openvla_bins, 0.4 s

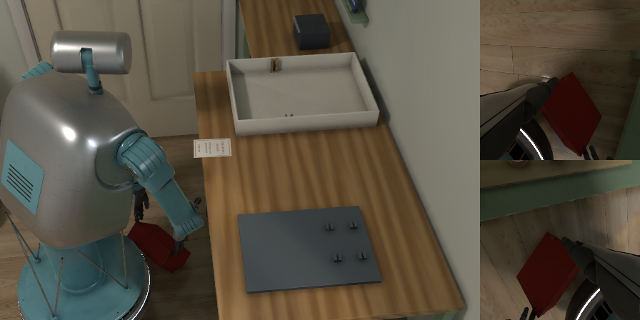R -279 265 2239, -61 -6 79, 18 96 21, 30, tips 56 104 75, 26 143 96, 4 154 101. L -341 220 2277, 63 77 1, 56 -45 -69, 31, tips 55 -104 74, 27 -145 95, 4 -154 101. Base. Camera 2049, 1 -68 -73

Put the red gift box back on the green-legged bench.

136 122 134 127 127 129 68 128 128 128 128 128 128 129 128 128 136 122 134 127 127 128 72 128 128 128 128 128 128 128 128 128 128 128 128
